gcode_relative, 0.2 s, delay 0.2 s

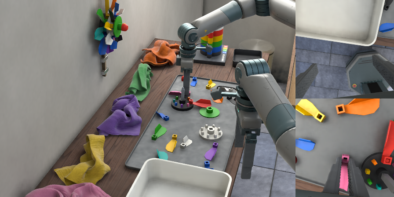R 608 -496 24, 0 0 -100, 10 100 0, 15. L 492 231 227, 0 0 -100, 0 -100 0, 128. Camera 720 1313 1048, 2 -86 -51, -100 -3 0

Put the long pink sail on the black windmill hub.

T1 G91 G1 X-6.3 Y8.6 Z10.1 A0.0 B0.1 C-21.0 S0.0
